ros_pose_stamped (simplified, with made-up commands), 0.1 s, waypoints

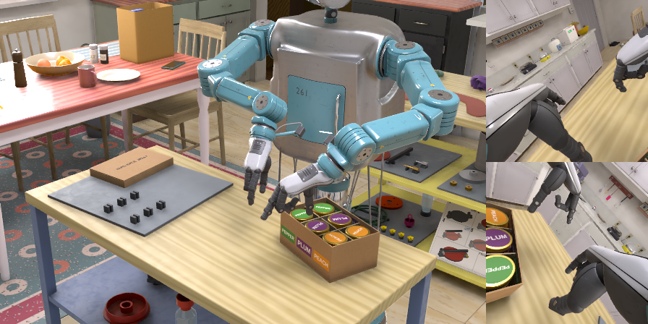R 562 98 141, 2 -1 -100, 97 23 1, 37, tips 15 11 125, 15 82 126, 6 43 74. L 647 245 171, -3 -27 -96, -87 48 -11, 71, tips 15 12 123, 15 -104 124, 6 -44 75. Base. Camera 1726 933 854, -73 -55 -40, -61 80 1
right_pose: {position: {x: 0.5624, y: 0.0983, z: 0.1410}, orientation: {x: 0.619, y: 0.785, z: 0.000, w: 0.011}}
right_gripper: {position: 0.0373}
right_thumb: {thumb_x: 0.0154, thumb_y: 0.0106, thumb_z: 0.1246}
right_index: {index_x: 0.0150, index_y: 0.0824, index_z: 0.1257}
right_middle: {middle_x: 0.0064, middle_y: 0.0434, middle_z: 0.0738}
left_pose: {position: {x: 0.6475, y: 0.2446, z: 0.1714}, orientation: {x: 0.500, y: -0.855, z: 0.110, w: 0.082}}
left_gripper: {position: 0.0707}
left_thumb: {thumb_x: 0.0146, thumb_y: 0.0120, thumb_z: 0.1230}
left_index: {index_x: 0.0153, index_y: -0.1035, index_z: 0.1244}
left_middle: {middle_x: 0.0062, middle_y: -0.0438, middle_z: 0.0746}
base: {forward: 0.0000, left: 0.0000, turn_left: 0.000}

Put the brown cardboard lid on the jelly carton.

right_pose: {position: {x: 0.5622, y: 0.0980, z: 0.1416}, orientation: {x: 0.619, y: 0.785, z: 0.001, w: 0.010}}
right_thumb: {thumb_x: 0.0154, thumb_y: 0.0092, thumb_z: 0.1246}
right_index: {index_x: 0.0150, index_y: 0.0823, index_z: 0.1257}
right_middle: {middle_x: 0.0064, middle_y: 0.0434, middle_z: 0.0740}
left_pose: {position: {x: 0.6477, y: 0.2449, z: 0.1726}, orientation: {x: 0.501, y: -0.855, z: 0.109, w: 0.081}}
left_gripper: {position: 0.0705}
left_thumb: {thumb_x: 0.0147, thumb_y: 0.0122, thumb_z: 0.1233}
left_index: {index_x: 0.0152, index_y: -0.1055, index_z: 0.1242}
left_middle: {middle_x: 0.0063, middle_y: -0.0432, middle_z: 0.0747}
base: {forward: -0.0130, left: -0.1266, turn_left: -0.261}
